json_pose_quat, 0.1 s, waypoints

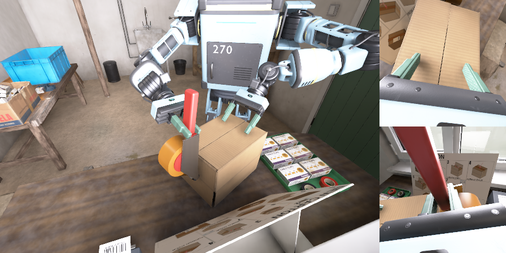R 675 -30 294, 53 79 -31, 84 -53 12, 22. L 483 75 209, 61 -38 -69, -53 -85 0, 93. Base. Camera 1029 85 586, -76 -26 -59, -31 95 -2
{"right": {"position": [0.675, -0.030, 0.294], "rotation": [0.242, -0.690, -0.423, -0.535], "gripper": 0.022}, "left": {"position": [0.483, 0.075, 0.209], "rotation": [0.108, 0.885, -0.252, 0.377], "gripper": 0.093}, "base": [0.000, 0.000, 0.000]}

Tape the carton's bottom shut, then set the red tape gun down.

{"right": {"position": [0.674, -0.028, 0.296], "rotation": [0.253, -0.694, -0.418, -0.529], "gripper": 0.000}, "left": {"position": [0.482, 0.077, 0.203], "rotation": [0.104, 0.888, -0.257, 0.368]}}
